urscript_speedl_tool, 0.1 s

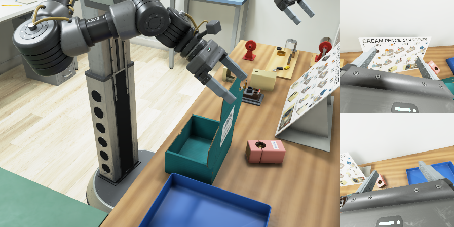R 165 381 669, 76 56 -33, -40 0 -92, 110. L 514 381 1199, 60 56 -57, -69 0 -73, 110. Base. Camera 752, 1 57 82, 100 -2 0

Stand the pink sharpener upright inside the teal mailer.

speedl(in_tool([-0.002, -0.004, 0.004, 0.00, 0.00, 0.00]), a=5) # right
rq_move(0) # right
speedl(in_tool([0.000, 0.000, 0.000, 0.00, 0.00, 0.00]), a=5) # left
rq_move(0) # left
set_base([0.251, 0.003, 0.26])
